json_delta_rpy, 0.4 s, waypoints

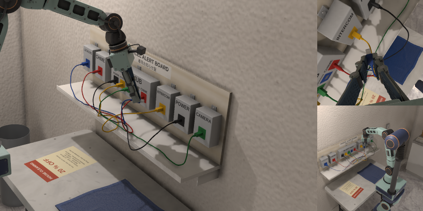R 552 -153 167, 27 -22 -94, -70 -72 -4, 15. Base. Camera -378 -1409 835, 58 70 -41, 79 -61 7

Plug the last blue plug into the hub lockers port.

{"arm": {"position": {"x": -1.1, "y": 76.5, "z": 21.3}, "rotation": {"roll": 0.0, "pitch": 0.5, "yaw": 25.6}, "grip": 0.00}}
